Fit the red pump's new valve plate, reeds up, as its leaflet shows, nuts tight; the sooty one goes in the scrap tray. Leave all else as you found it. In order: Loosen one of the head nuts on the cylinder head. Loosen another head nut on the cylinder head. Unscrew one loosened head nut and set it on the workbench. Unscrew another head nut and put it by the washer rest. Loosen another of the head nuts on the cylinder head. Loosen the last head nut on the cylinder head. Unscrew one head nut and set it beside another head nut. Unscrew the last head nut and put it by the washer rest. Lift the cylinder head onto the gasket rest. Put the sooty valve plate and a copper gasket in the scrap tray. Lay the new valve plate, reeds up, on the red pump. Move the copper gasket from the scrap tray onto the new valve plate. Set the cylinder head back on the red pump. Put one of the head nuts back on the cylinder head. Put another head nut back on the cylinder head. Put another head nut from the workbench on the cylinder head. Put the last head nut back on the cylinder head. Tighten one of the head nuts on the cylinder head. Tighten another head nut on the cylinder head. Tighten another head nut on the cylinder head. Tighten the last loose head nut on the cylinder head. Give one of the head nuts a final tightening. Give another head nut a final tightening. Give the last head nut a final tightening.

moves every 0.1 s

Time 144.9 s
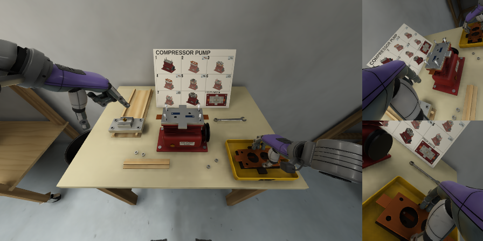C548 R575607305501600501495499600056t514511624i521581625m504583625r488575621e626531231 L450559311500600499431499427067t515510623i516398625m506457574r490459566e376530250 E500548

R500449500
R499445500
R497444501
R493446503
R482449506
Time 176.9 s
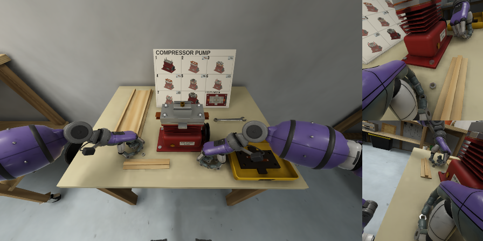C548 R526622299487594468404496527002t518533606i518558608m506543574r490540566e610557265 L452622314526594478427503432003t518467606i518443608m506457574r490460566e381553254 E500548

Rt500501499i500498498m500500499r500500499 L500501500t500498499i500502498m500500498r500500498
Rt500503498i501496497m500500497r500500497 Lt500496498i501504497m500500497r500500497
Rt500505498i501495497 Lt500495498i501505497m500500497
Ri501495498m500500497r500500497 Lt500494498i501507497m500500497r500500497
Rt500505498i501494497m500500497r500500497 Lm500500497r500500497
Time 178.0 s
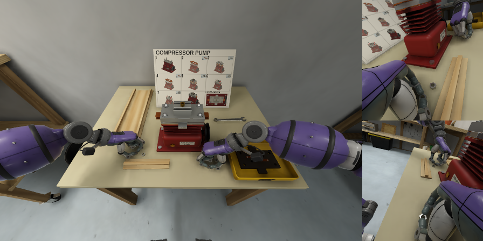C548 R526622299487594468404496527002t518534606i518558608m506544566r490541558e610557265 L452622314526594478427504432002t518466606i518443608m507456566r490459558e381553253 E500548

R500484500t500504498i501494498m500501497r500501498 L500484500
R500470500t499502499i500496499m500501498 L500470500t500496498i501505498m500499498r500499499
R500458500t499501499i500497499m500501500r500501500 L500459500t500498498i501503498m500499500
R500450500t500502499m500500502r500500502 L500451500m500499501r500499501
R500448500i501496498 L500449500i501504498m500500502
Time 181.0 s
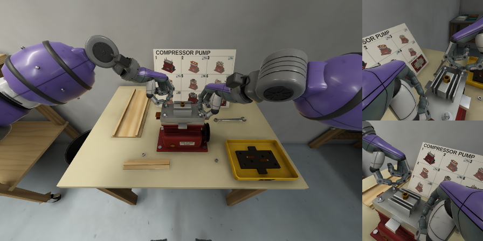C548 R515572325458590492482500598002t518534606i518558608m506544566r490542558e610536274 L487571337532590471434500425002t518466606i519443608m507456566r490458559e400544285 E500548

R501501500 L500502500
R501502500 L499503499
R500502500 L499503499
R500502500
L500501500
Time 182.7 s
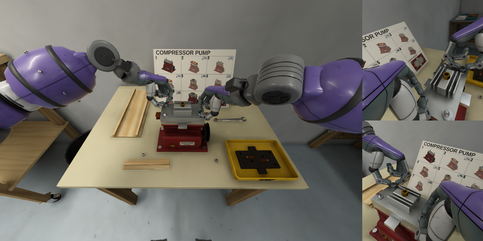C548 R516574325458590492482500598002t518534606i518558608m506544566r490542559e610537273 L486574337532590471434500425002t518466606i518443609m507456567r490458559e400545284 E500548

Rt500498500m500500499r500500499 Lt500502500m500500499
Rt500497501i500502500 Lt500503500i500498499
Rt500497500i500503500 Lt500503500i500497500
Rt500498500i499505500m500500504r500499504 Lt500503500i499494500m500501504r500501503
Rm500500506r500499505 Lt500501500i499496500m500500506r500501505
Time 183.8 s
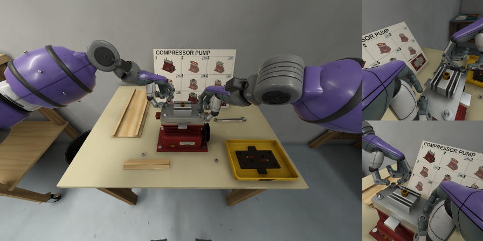C548 R516574325458590492482500598009t518530606i517564608m506544574r490540566e610537273 L486574337532590471434500425008t518470606i518437608m507457574r490460566e400545284 E500548

R500489500 L500490500
R502480498500499499500 L497482498i500498500
R509483493501494499500 L486484490502501501500
R518492487502487498500 L473491480503502501500
R526499480503480497500 L464498472503503501500
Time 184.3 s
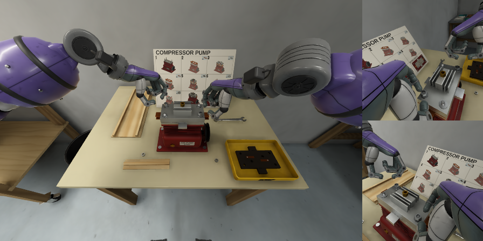C548 R521568321461591489469499595011t518528606i518566607m506544574r490540566e613535269 L479568332530592474432501426011t518472606i518434608m507457574r490460566e395542280 E500548

R530502476503476497500 L460502468503504502500e467495460
R530507477503475498500 L460509468504504502500e469493457
R528513479503476498500 L462518471504504502500
R524524482502480498500 L468531476502503501500
R519534486501486498500 L477541483501502501500
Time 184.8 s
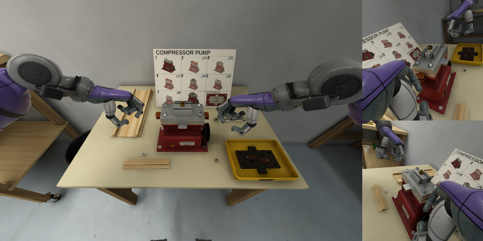C548 R535575309471594481435496576012t518528606i518566607m506544574r490540566e621535253 L460577317527594478428504431011t518472606i518434608m507457574r490460566e380540259 E500548

R512546491 L487549491
R507554495 L495553496
R502558498e498512502 L499554499
R500557500 L500553500
R500554500 L500550500
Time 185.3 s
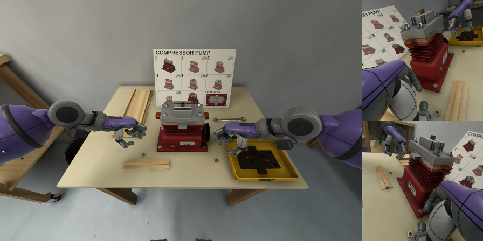C548 R538603307473594479432496573012t518528606i518566607m506544574r490540566e621541251 L457605316526594478428504431011t518472606i518434608m507457574r490460566e380547254 E500548

R501548500 L500544500500500500500
R501535500 L500531500
R500521500 L500519500e502503503
R500508500 L500507500e501500502
hold
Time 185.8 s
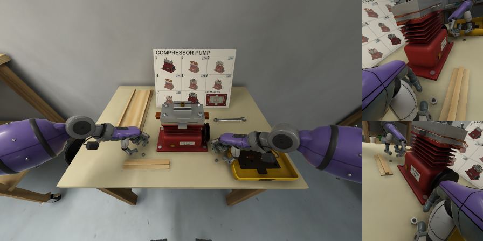C548 R538616307473594479432496573012t518528606i518566607m506544574r490540566e619547253 L457616316526594478428504431011t518472606i518434608m507457574r490460566e382552256 E500548

hold
R500500500500499500500
hold
hold
R495506496500498500500 L503504496500501500500
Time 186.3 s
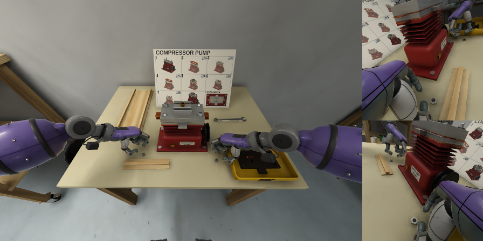C548 R538616307473594479431496573012t518528606i518566607m506544574r490540566e619547253 L457616316526594478428504431011t518472606i518434608m507457574r490460566e382552256 E500548

R490512492500496500500 L506508492500503500500
R492514493 L507510490
R497512497 L506509493500502500500
R500508500 L504509496
L501509498
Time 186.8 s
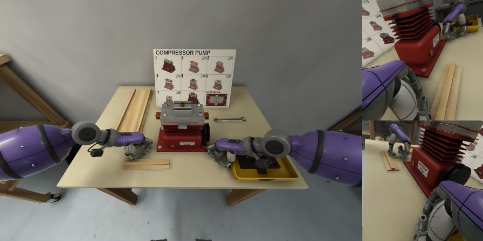C548 R535622305474594478429496570011t518528606i518566607m506544574r490540566e618550255 L460621312525594477425504434011t518472606i518434608m507457574r490460566e382555256 E500548

R500501500 L500506499
Rt499499501 L500503500
Lt499501501
Rt499502501i500498501 Lt499498501i500503500
Rt499505501i500496501 Lt499495501i500505500
R500501500500499500500i500495500 Lt499495500i501505500
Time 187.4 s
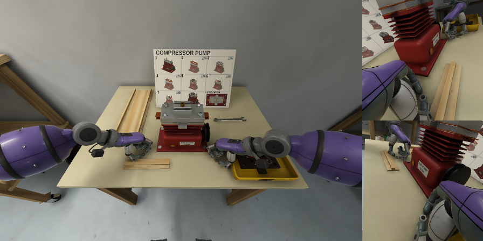C548 R535622305474594478429496570010t518529606i518565608m506544574r490540566e618550255 L460622312525594477425503434009t518471607i518436608m507457574r490460566e382555256 E500548

Rt500504500i501494499 Li501505500
R500501501500500500500i501494500 Li501505500
Ri501495500 Lt499498500i500505500
R500501500t499502500i500495500 Lt499497500i500505500
Rt499499500i500499499 Lt499499500i500501500
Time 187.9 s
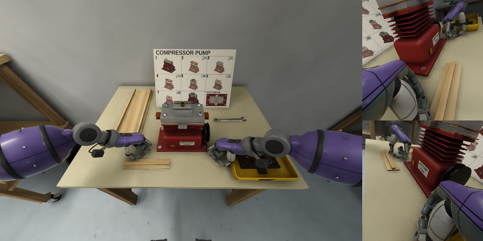C548 R535622305474594478429496570002t518533606i519558608m506544574r490540566e618550255 L460622312525594477425503434003t518468607i518443608m507457574r490460566e382555256 E500548

Rt500502499i501497498m500500498r500500498 Lt500498498i501502498
Rt500504497i501495496m500500497r500500497 Lt500496497i501504497m500500497r500500498
R500501500i501495497m500500497 Lt500495497i501506496r500500497
Rt500506498i501493497m500500497r500500497 Lm500500497
Rt500505498m500500497r500500497 Lt500495498i501508497m500500497r500500497
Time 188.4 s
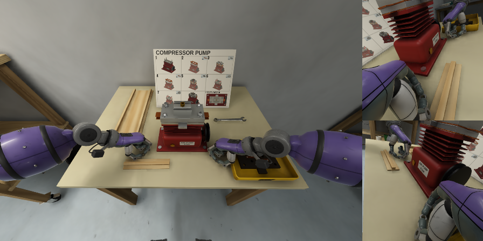C548 R535622305474594478429496570002t518534606i519558608m507544571r490540563e618550255 L460622312525594477425504434002t518466606i518443608m507457571r490459563e382555256 E500548

Rm500500497 Li501507497m500500497r500500497
Rm500500497r500500497 Lm500500497
Lm500500497r500500497
Rm500500497r500501497
R500500500 L500501499m500500497r500499497
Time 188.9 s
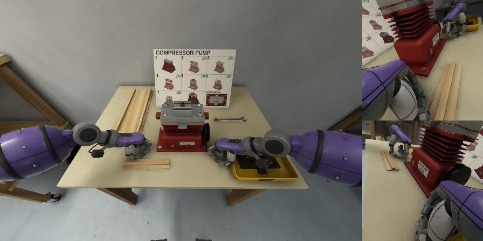C548 R535622305474594478429496570002t518534606i519557608m507544566r490541558e618550255 L460622312525594477425504434002t518467606i518443608m507456566r490459558e382555256 E500548

R500493500m500500497r500501498 L500494499
R500482500 L500484500
R500466500t500504498i501495497m500501498r500501499 L500468501m500499498r500499499
R500454500t500502499i500497499m500501500e506480495 L500456500t500497498i501505497
R500447500i500496498m500500502r500501501 L500449500t500498499i501504498m500499500r500499501
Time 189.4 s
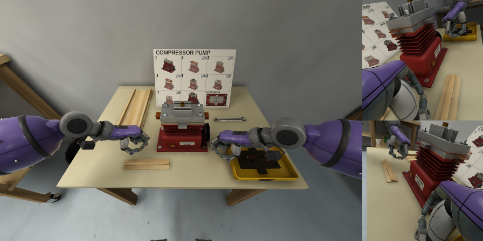C548 R535606305474594478429496570002t518534606i518557608m507545563r490542556e620544253 L460607312525594477425504434002t518467607i518443608m507456563r490458556e381550255 E500548

R499443500t500503498r500500501 L500445500m500500502e494479498
R499442500i501495497m500500501 L500443500t500497498i501505497e496479500
R499442502t500504498m500501499r500500499 L501443501t500496498i501506497m499500500
R495445508t500505498i501494497 L505445503t500495497r500500499
R490449516499500500500t500505497i501493496m500500498 L510448505499499499500i501507496m500499498
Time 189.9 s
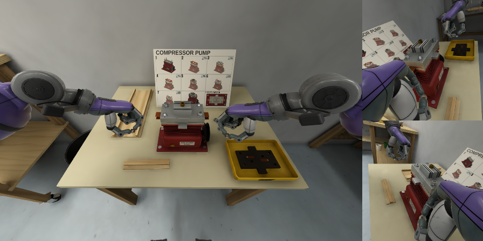C548 R534577307474594478429496570002t518534607i518557608m507545564r490543556e621536252 L461578313525594477425504433002t518467607i519443608m506455564r490457557e379541255 E500548

R482460529497503501500i501494497r500501499 L516459509498492499500r500500498
R476472539496505502500t500503498i501496498 L520472512497484498500t500497498i501505497r500500499
R472486546496506502500t500502498i501497498m500500501r500500501e474497546 L525484514497479498500t500498499i501504498m500501501r500500501
R471494548496506502500m500500502r500499502 L530491516497476498500t500497498i501505497m500501502
R474502543497506502500i500496498m500500503 L533497517497475497500t500496498m500501501
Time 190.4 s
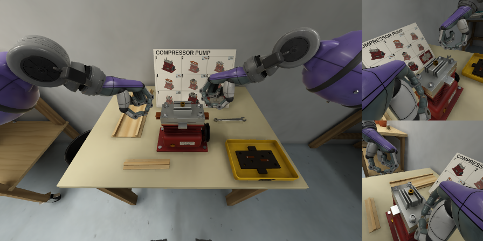C548 R521566328469591474435500576002t518534606i519557608m507545564r490543557e610534274 L475567320534592482451501413002t518467607i519443608m507456564r490457557e384540265 E500548

R478507536498505502500t500503499m500500501 L533499517498476497500i501506497r500500499e519501529
R487512523t500504498i501495497 L528502514499480497500t500495497i501507496m500499499
R495516510i501494497m500500498r500500499 L520505510499485498500t500494497
R499513502i501495497r500501498 L512512505499491499500m500499499
Rt500502499i500497499m500500499r500500499 L506514503t500496498i501505497
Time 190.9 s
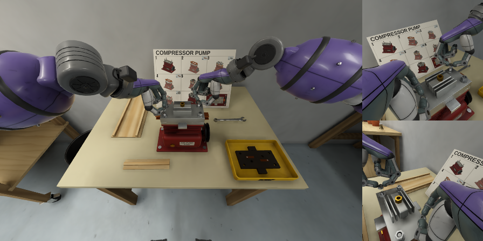C548 R516572337467591474438500578002t518534606i518557608m507545563r490543556e602537282 L486570326541591490476500403003t518467607i518443608m507455563r490457556e392542277 E500548

Rm500500501r500500501 L501511501t500498498i501504498m500501500r500500501
R500501500500501500500m500500502r500499502 L500504500m500501502r500500502
Ri501497498m500500503r500499502 Lr500501502
Lm500500503r500501502
hold
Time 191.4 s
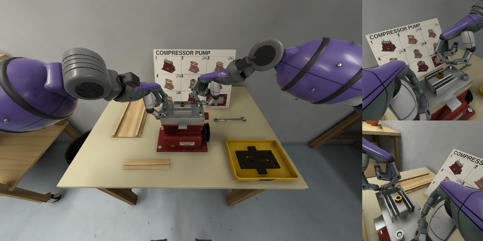C548 R516572337467591474438500579002t518534607i519557608m507545566r490542559e603537281 L486572326541591490476500403002t518467607i519443608m507456566r490458558e392543277 E500548

hold
R500501500 L500501499
R500502500
R500502500 L500502499
R500502500
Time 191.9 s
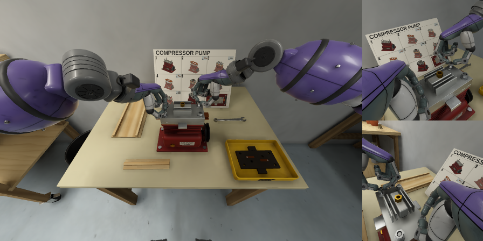C548 R516572337467591474438500579002t518534607i519557608m507545567r490542559e603538281 L486572325541591490476500403002t518467607i519443608m507456567r490458559e392544276 E500548

R500502500 L500502500
R500502500
L500502500
R500501500
hold
hold
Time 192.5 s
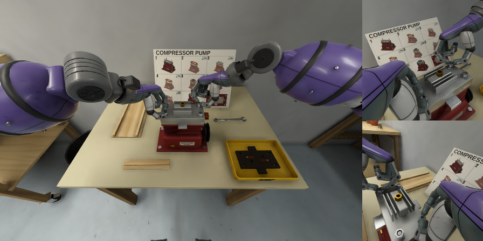C548 R516573337467591474438500579002t518534607i519557608m507545567r490542559e603538281 L486573325541591490476500403002t518467607i519443608m507456567r490458559e392544276 E500548

hold
hold
R500501500 L500501500
hold
R500502500i500498499r500500501 L500501500t500499499i501503499
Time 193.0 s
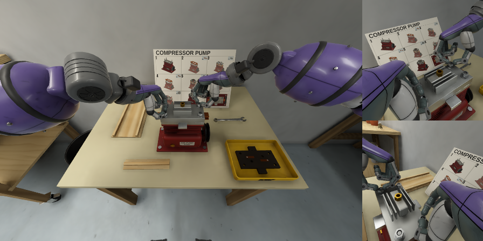C548 R516574337467591474438500579002t518534606i519557608m507545567r490542559e603538281 L486573325541591490476500403002t518467607i519443608m507456567r490458559e392544276 E500548

Rt500501500i500499500r500500501 L500501500i500501500
Rt500499500i500501500r500500499 Lt500501500i500499500
Rt500498500r500500499 Lt500502500i499498500
Rt500497500i500502500 Lt500503500i500497499
Rt500497500i500503500 Lt500504500i499494499m500501503r500501502
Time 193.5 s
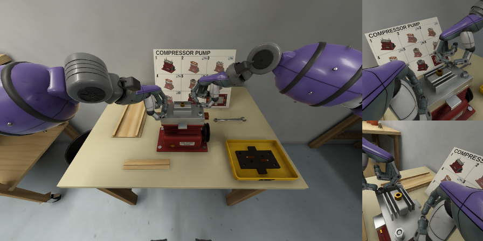C548 R516574337467591474438500579005t518532606i519559608m507545567r490542558e603538281 L486574325541591490476500403006t518469606i519441608m507456567r490458559e392544276 E500548

Rt500497500i500504500 Lt499501500m500501505r500501505
Rt500499500i499504500m500499503r500499503 Lm500500505r500501505
Rm500499505r500499505 Lm500500504r500500504
Rm500500505r500499506 Lm500500503r500500503
Rm500500504
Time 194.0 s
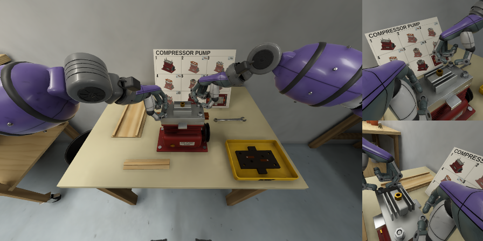C548 R516574337467591474438500579008t518530606i518563608m507544571r490540564e603538281 L486574325541591490476500403008t517470607i518436608m507457573r490460565e392544276 E500548

Rm500500503r500500503
hold
R500498500 L500498500
R500490500 L500491500
R501481500 L499482500500500501500
R502482500500505498500 L496480501500499505500
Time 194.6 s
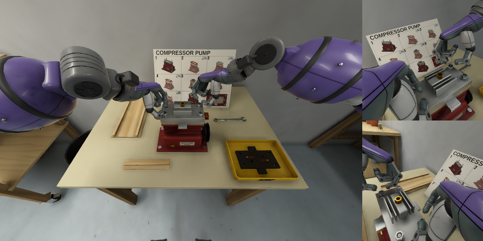C548 R516570337467591474438500579008t518530606i518564608m507544574r490540566e603537281 L486570325541591490476500403008t517469607i518436608m507457574r490460566e392543277 E500548

R504487500501511495500 L493482501499497509500
R506490500501517492500e504482497 L491485502499496512500
R507491500501520491500e504480497 L490487502499496514500
R508492500502522491500 L492491502500497512500e507485510
R508492500502521491500 L495495501500498508500e505487506
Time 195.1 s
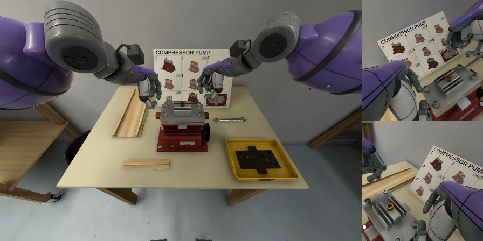C548 R519564337473595485465505594008t518530606i518564608m507544574r490540566e604528280 L481562326523597492483495402008t517469607i518436608m507457574r490460566e396535282 E500548

R506493500501518492500 L498498500e503495503
R504495500501515494500 L499499500e501499501
R503497500501510496500
R502497500500505497500
R501500499500502498500
